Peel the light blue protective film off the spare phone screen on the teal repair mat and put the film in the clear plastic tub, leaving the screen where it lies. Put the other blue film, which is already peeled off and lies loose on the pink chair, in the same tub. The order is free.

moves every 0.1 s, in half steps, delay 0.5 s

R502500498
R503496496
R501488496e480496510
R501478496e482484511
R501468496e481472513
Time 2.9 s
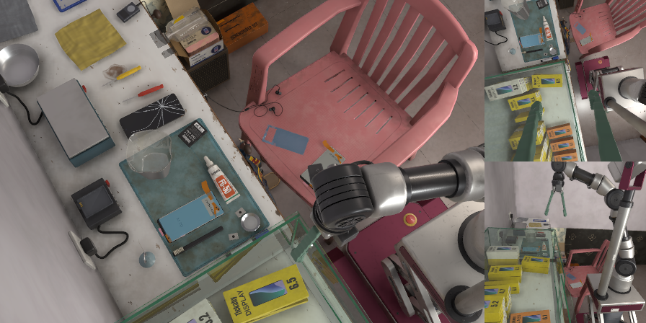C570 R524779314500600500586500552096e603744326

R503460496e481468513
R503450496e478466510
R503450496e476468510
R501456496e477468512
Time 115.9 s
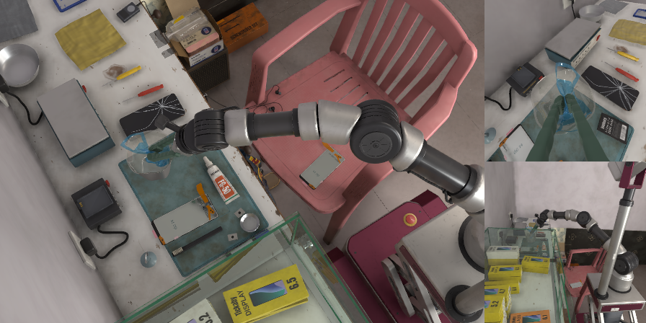C570 R430858387441580512519500598001e557794369

R505512495
R507504493
hold
hold
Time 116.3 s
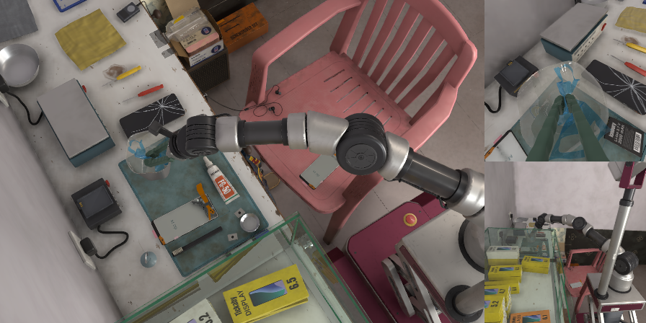C570 R426869388444582511519500598001e551805367

hold
hold
hold
R509494494500500500511
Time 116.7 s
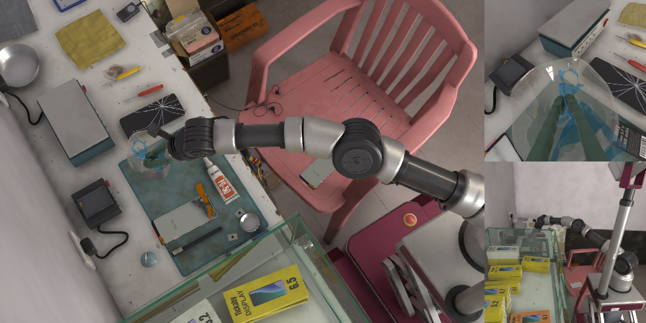C570 R425872388444582511519500598001e550809366

R509492494
R509490494
R511486494500500500503
R511482494
R511476494
R514468492
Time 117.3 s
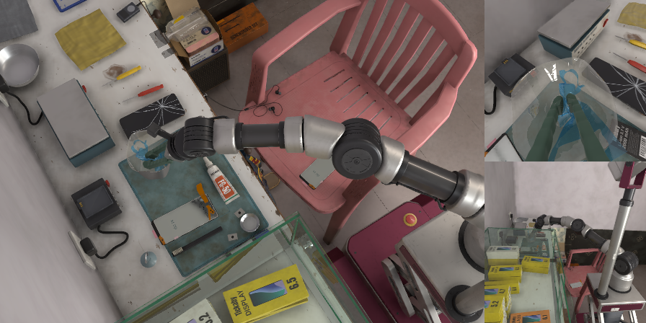C570 R425871388444582511519500598012e550809366

R518458491
R524450490
R526442493
R528434491500500502500
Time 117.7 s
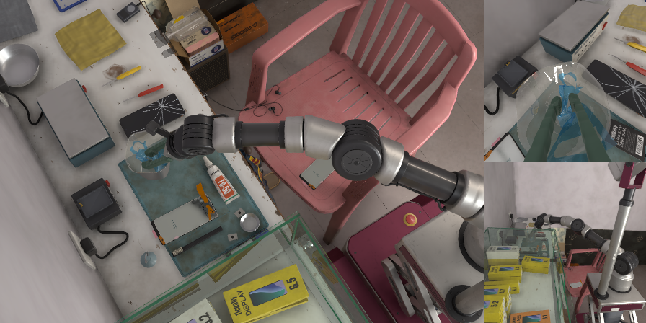C570 R425869388445582511519500598015e549809365

R529436489
R526440493
R522450492
R514470492
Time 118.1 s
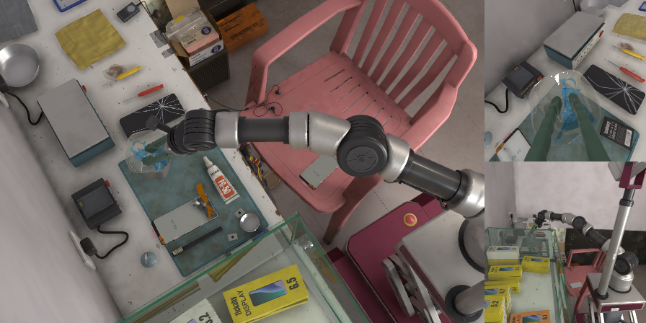C570 R427861388444582511519500598015e551803365

R509488494
hold
hold
hold
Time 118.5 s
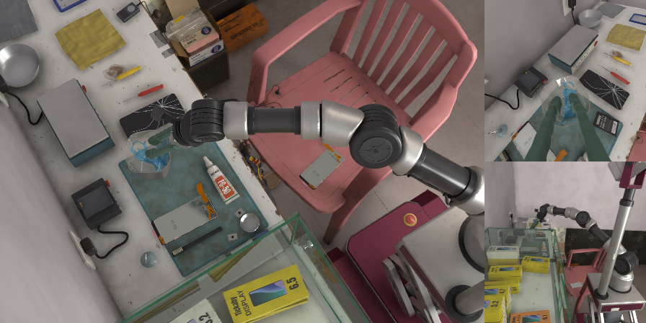C570 R431846387444582511519500598015e556793366

hold
hold
R509500494
hold
